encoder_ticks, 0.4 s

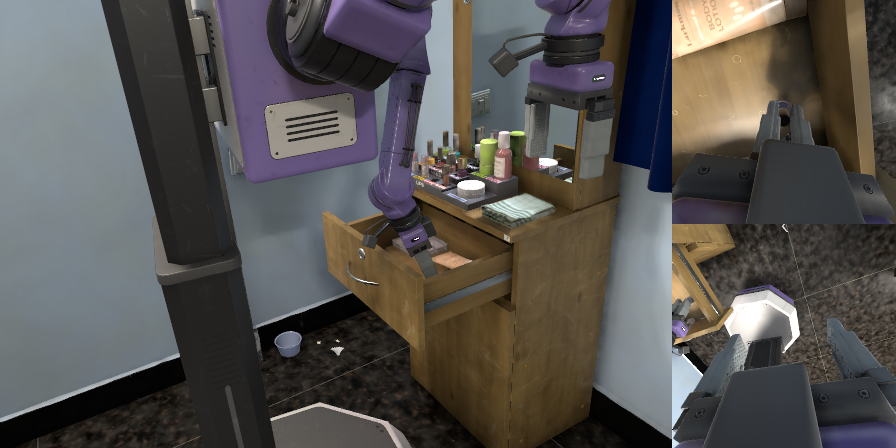R joints 154 47 26 135 -46 -70 77, 366 -214 919, 0 0 -100, 0 -100 0, 94. L joints 90 0 15 109 2 46 -41, 349 139 575, 34 -8 -94, -23 -97 0, 14. Torso joints 698. Base. Camera -116 -764 1159, 26 87 -41, 94 -33 -9
3797,2579,2344,3582,1522,1257,2923,94,3073,2053,2219,3291,2073,2576,1578,14,698,0,0,2048

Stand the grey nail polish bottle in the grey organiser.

3796,2579,2345,3582,1522,1258,2923,94,3301,2091,2224,3456,2161,2511,1579,0,699,0,0,2048
